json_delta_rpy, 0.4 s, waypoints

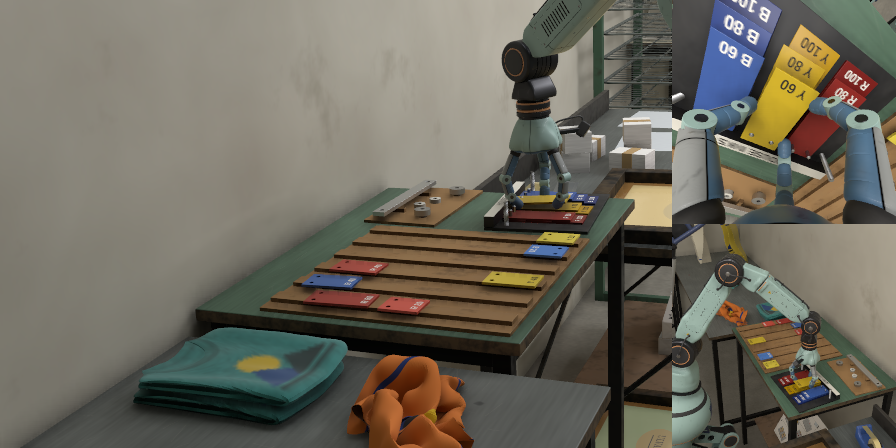R 398 -208 33, -5 0 -100, -8 100 0, 65, tips 0 -42 147, 35 20 147, -33 20 146. Base. Camera -177 1688 559, 45 -85 -27, -89 -45 -7

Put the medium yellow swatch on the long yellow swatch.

{"arm": {"position": {"x": 0.1, "y": -0.2, "z": -0.7}, "rotation": {"roll": 0.0, "pitch": -0.1, "yaw": 0.0}, "grip": 0.46, "thumb": {"thumb_x": 0.0, "thumb_y": -1.7, "thumb_z": 0.1}, "index": {"index_x": 0.9, "index_y": 0.6, "index_z": 0.4}, "middle": {"middle_x": -0.7, "middle_y": 0.5, "middle_z": -0.3}}, "base": {"forward": -0.1, "left": -0.2, "turn_left": 0.0}}
